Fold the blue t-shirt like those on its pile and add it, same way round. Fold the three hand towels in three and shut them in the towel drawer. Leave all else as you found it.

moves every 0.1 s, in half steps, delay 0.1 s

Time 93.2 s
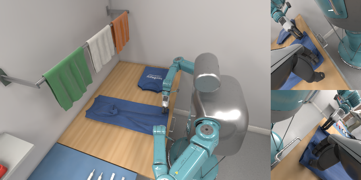C544 R547732427499600497467497406019t515531624i521565625m504566625e587679515 L532731368496599487474487404035t515478625i521428625m504429625e523671281

Li501500500
hold
L500500500
R500494500 L500494500
R500486500 L498486501
R498480501 L496480501m500499500
R498478501t500499500 L496478501i499500500
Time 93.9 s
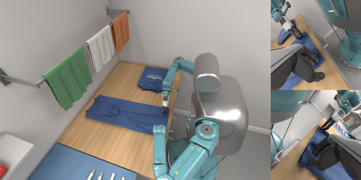C544 R547730427499600497467497405020t515530624i521565625m504566625e587678515 L532729368496599487474486404035t515478625i522428625m504429625e522670281

R498478501t500495500i500504500m500504500 L496478501
R496480501 L495480504
R494486502 L493486504
R490492501 L489492506e494490506
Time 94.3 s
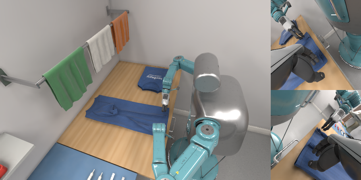C544 R546725427499600497467497405028t515525624i521568625m504569625e587676515 L531725369496599487474486404036t515478625i521428625m504428625e522668281

R482496504i500501500 L484496507
R477498506 L478496509
R471500507 L472498511
R466500507 L468498512
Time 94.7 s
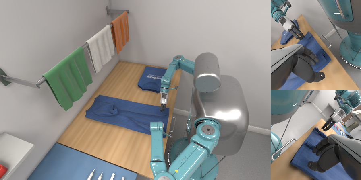C544 R542725428499600497467497405030t515525624i521569625m504570625e585675515 L527724370497599487474486404036t515478625i521428625m504428625e520667283

R465500507 L468498512
R465500507 L468498512
R467500509 L470500512
R473500507e485490494 L476500510
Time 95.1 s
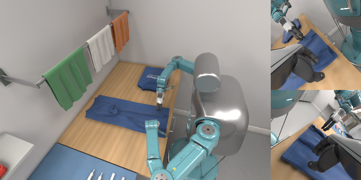C544 R535724430499600497468497405030t515525624i521569625m504570625e582675513 L520723373497599487474486404036t515478625i521428625m504428625e517668286

R484500503e491492497 L487500506
hold
L500500500
hold
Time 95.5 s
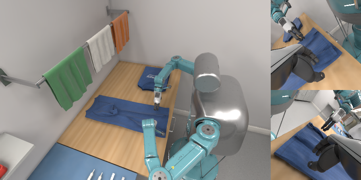C544 R532724431499600497467497405030t515525624i521569625m504570625e581674513 L518723374496599487474486404036t515478625i521428625m504428625e517668287

hold
R500504500 L500504500
R501510502 L499510498
R501514502 L499514498
R501516502 L499516498
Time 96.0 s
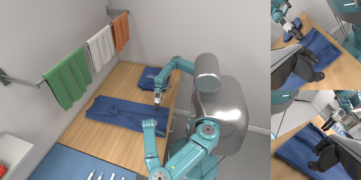C544 R532726431499600497467497406030t515525624i521569625m504570625e581675513 L518725374497599487474486404036t515478625i521428625m504428625e517668287

R502516499 L499518498
R502518499 L499520498
R502518499 L499518498
R501516502 L499516498
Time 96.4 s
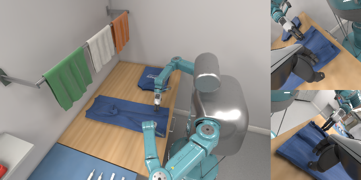C544 R532730431499600497467497405030t515525624i521569625m504570625e581677513 L518729374497599487474486404036t515478625i521428625m504428625e517670287

R501512502 L499514498
R501510502 L499512498
hold
R500504500t500499501m500500501 L500504500
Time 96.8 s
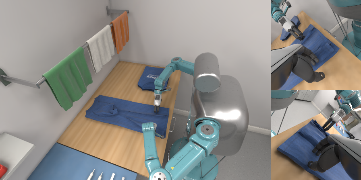C544 R533732431499600497467497405029t515525624i521569625m504570625e582678513 L518731373497599487474486404036t515478625i521428625m504428625e518671287

hold
Rt500498501
hold
R502504499 Lm500500501
R504504499t500497500 L503502497
R508504499 L507502496
